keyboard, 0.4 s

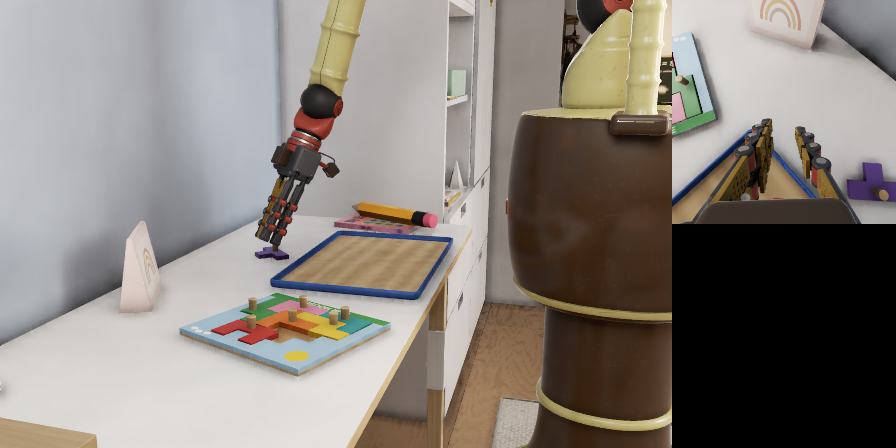R -138 304 1319, -39 89 -24, -52 0 86, 30. Camera 400, 0 22 98, 100 1 0

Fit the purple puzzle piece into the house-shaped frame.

> a1 f3 w111 e17
